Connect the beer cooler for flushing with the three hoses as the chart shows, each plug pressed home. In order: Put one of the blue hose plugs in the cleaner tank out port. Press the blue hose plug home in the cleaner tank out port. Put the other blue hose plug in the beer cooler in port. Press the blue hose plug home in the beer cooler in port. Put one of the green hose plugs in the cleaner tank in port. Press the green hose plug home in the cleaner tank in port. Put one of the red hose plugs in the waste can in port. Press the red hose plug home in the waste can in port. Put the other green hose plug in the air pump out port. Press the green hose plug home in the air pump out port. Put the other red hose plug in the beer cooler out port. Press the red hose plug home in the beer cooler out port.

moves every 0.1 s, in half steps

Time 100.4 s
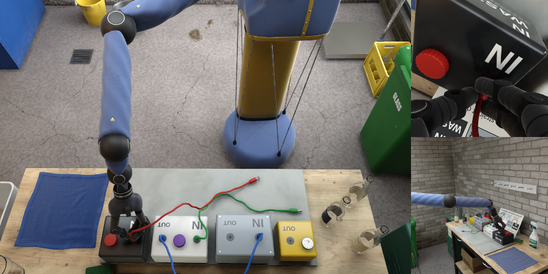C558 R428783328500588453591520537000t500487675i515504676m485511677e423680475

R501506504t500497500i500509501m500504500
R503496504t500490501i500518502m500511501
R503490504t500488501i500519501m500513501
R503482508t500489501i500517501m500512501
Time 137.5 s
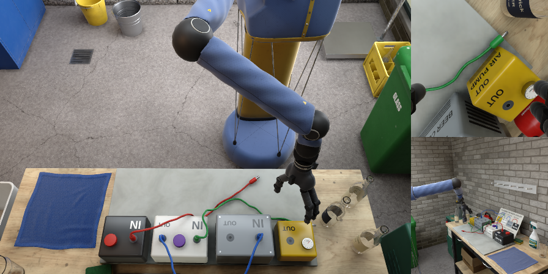C558 R574781356498594467554473420140t500418677i515580678m485580679e489654431

R493504548519530489500e486516502
R491508546519528491500
R488516542521528493500
R483522539521530493500
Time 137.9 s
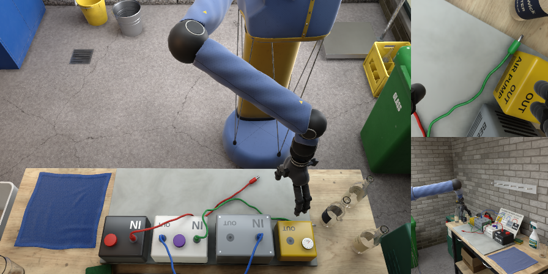C558 R572783366499598481533483407140t500418677i515580678m485580679e485657432

R482528529519530495500
R483536521519530495500
R484546513518528497500e509540493
R484554504514524498500
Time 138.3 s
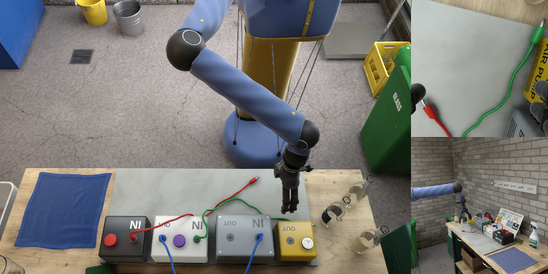C558 R567792371500600496511496401140t500418677i515580678m485580679e484665431

R490560498510514499500
R491562493
R495554493
R497544494e511530494
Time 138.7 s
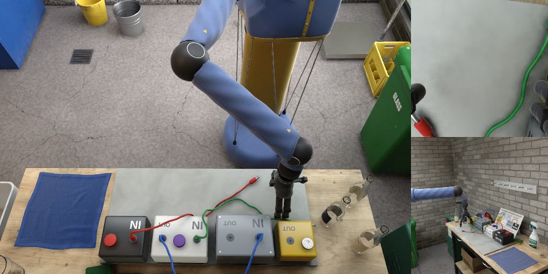C558 R565805370500600501504501400140t500418677i515580678m485580679e486675430

R500530498498500500500e512516496
R502518500e507516495
R502510502
R503508504
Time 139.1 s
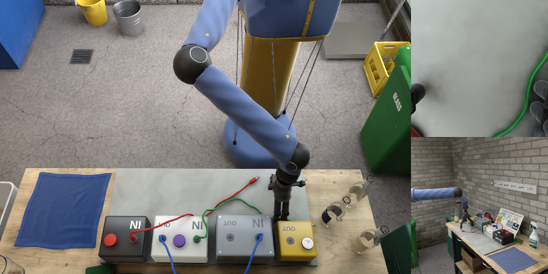C558 R565811369500600500504500400140t500418677i515580678m485580679e487677429

R501502506t500508500i500491500m500492500
R496498515t500511500i500489500m500489500
R493496519t500510500i500489500m500489500
R493496519t500507500i500489500m500489500
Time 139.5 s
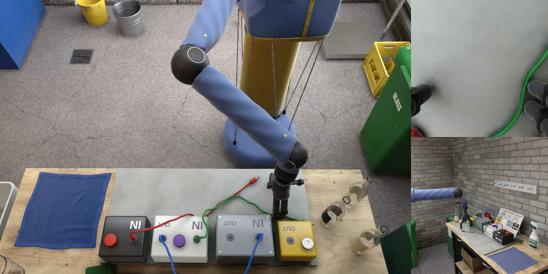C558 R564811371500600500504500400121t500428677i515571678m485571678e485678430

R493496519t500505500i500488500m500489500
R493498519t500505500i500488500m500489500
R493498519t500506500i500488500m500489500
R495498521t500507500i500488500m500489500
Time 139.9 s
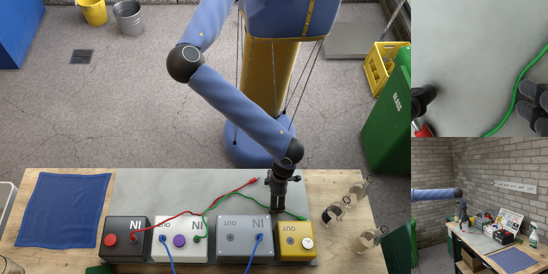C558 R562812375500600500505500400102t500434677i515559678m485558678e481678432

R493496521t500508500i500488500m500489500
R493496521t500509500i500488500m500488500
R493496519t500509500i500488500m500488500
R495498519t500509500i500488500m500488500e492498503
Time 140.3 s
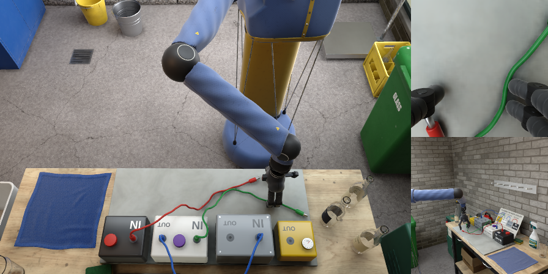C558 R560811379500600500504500400078t500444677i515545678m485545678e478678433

R495498519t500509500i500488500m500488500
R493496519t500511500i500488500m500487500
R491498522t500512500i500488500m500487500
R493498521t500512500i500494500m500494500
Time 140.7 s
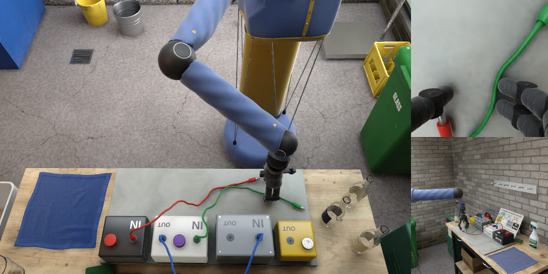C558 R558811383500600500504500400052t500457677i515531678m485531679e475677434

R498490510t500513500i500494500m500494500
R505478495t500513499i500496499m500496499
R514466486t500505499i500495499m500494499
R520458485t500514495i500485496m500484496
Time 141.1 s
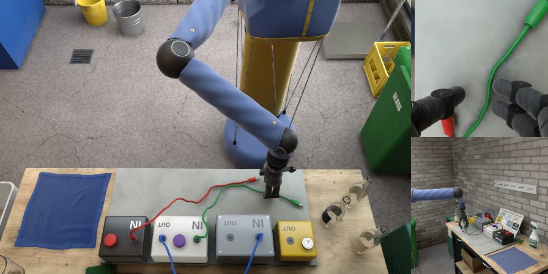C558 R558808383501600500504500400032t500471677i515525678m485525678e475675434

R517466489t500505499i500497499m500496499e515484494
R510482497t500516495i500491497m500490496e509490493
R502494502t500497502i500507502m500508502
hold
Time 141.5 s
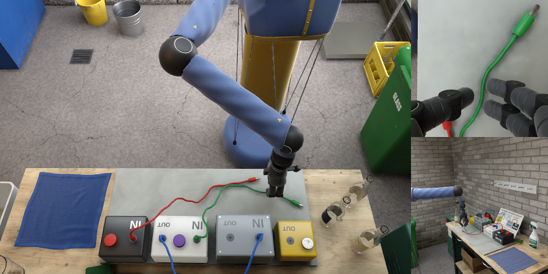C558 R561803381500600500504500400012t500482673i515517676m485516675e476672434

R500500502
hold
hold
R502496502
hold
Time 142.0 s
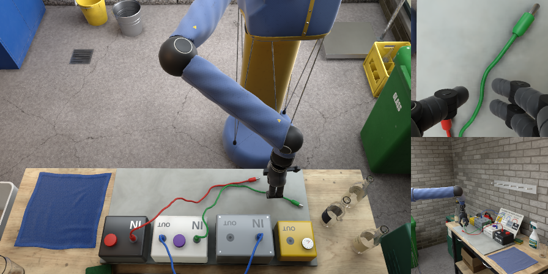C558 R560803381500600500504500400027t500475676i515524678m485524678e476672434

R502496502
R502496502
hold
R508496499500502500500
R525492490500512500500
R547486479498520502500
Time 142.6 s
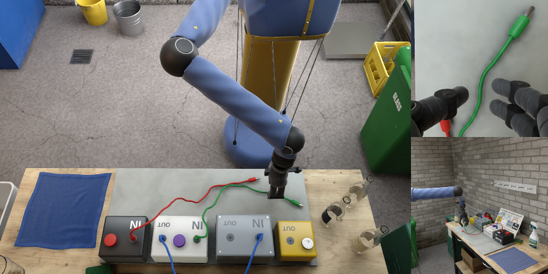C558 R563803379501600500500500400027t500475676i515524678m485524678e478673433

R568476468498528502500
R577474462498534500500e571504471
R571488463496532501500
R558504467496526503500
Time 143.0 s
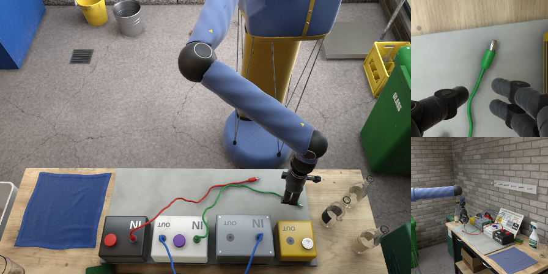C558 R577799371499600499478499403027t500475676i515524678m485524678e493673428

R535520477498520500500
R514528488498514500500
R501518496
hold
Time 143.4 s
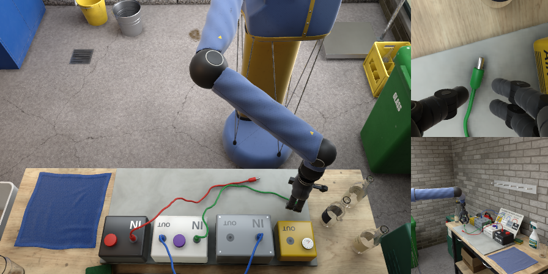C558 R582804367498600498467498406027t500475676i515524678m485524678e499678426

hold
hold
hold
hold
hold
